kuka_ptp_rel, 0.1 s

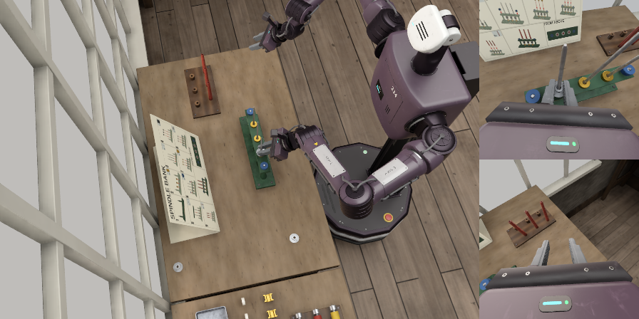R joints 113 90 -116 126 -67 -43 -29, 479 -437 236, 59 -38 -71, -55 -84 -1, 39. L joints 89 26 -110 106 -42 -44 -44, 547 -14 149, 67 -24 -71, -34 -94 -1, 15. Torso joints 770. Base. Camera 743 692 1744, -6 -39 -92, -98 21 -2

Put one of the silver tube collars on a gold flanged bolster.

L: PTP_REL {A1 -0.10, A2 0.05, A3 -0.19, A4 0.05, A5 0.30, A6 -0.13, A7 -0.15}
L: GRIP(0.4)
